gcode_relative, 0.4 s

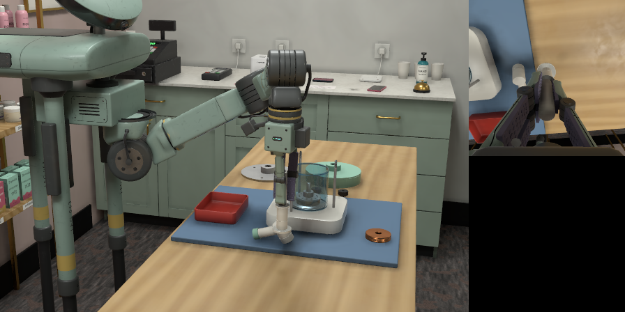R 663 -255 149, 0 1 -100, -12 -99 -1, 13. Base. Camera 879 -1408 564, -25 93 -28, 96 26 0

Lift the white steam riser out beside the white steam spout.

G91 G1 X-1.4 Y-14.3 Z-57.4 A0.0 B0.0 C0.0 S6.8
